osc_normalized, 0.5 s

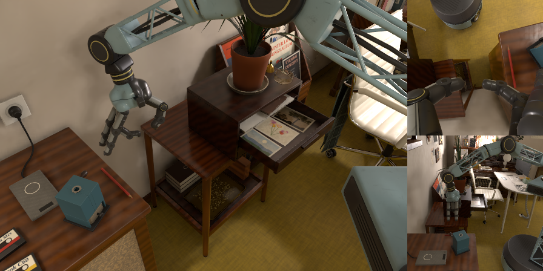R 489 692 903, -15 -23 -96, -51 85 -12, 35, tips 0 -34 158, 30 125 157, 0 24 160, -30 125 157. Camera -229 511 1571, 72 0 -69, 1 -100 0

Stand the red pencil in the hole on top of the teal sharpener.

[-0.227, 0.664, -0.325, 0.257, 0.089, -0.185, 0.70, 0.000, 0.033, -0.007, 0.000, -0.019, 0.013, 0.000, -0.030, -0.013, 0.000, -0.019, 0.013]
